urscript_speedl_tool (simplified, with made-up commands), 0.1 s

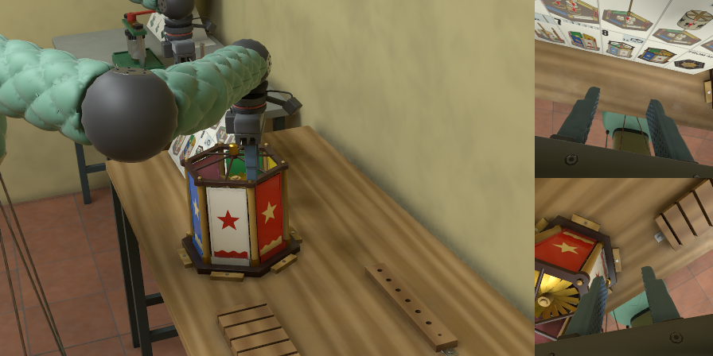R -56 648 1412, 0 100 0, -8 0 -100, 38. L -235 648 1924, 0 100 0, 33 0 -94, 50. Base. Camera 920, -2 43 90, 100 4 0

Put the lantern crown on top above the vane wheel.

halt
